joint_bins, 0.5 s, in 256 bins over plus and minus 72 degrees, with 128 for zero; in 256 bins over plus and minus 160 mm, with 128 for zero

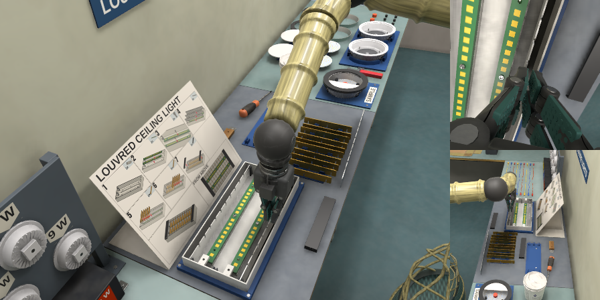R joints 101 11 68 99 98 68 2, 662 158 76, 1 0 -100, -99 12 -1, 5. Torso joints 606. Camera 515 742 812, 31 -69 -66, -94 -34 -8

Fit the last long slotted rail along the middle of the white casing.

134 149 125 153 124 127 130 34 128
